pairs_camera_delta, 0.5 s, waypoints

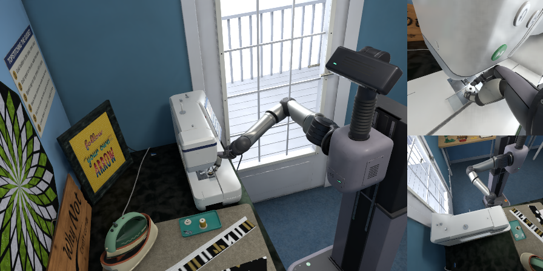R 35 162 1555, -37 91 16, -65 -38 66, 7, tips 13 25 104, 13 53 105, 5 38 53, -9 36 47. Base. Camera 1127, -10 -82 -57

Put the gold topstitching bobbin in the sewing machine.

position x=-2 y=-2 z=+4 rotation rx=+0.1 ry=+0.1 rz=+0.1 grip=-7 thumb thumb_x=+1 thumb_y=+5 thumb_z=-1 index index_x=+1 index_y=-5 index_z=-1 middle middle_x=+0 middle_y=+0 middle_z=+1 ring ring_x=+0 ring_y=-1 ring_z=+0 | base forward=+0 left=+0 turn_left=+0.0
